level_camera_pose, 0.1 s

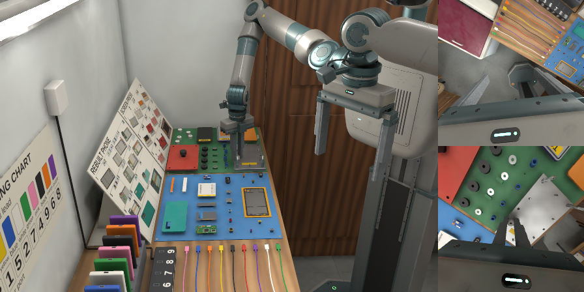R 60 809 1478, 0 100 0, 86 0 52, 19. L 253 417 736, 0 100 0, -62 0 79, 128. Base. Camera 843, -1 46 89, 100 2 0
R515702619500600500586500552019 L563604434500600500438500579128 B500500500

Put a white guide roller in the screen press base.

R515704620500600500586500552000
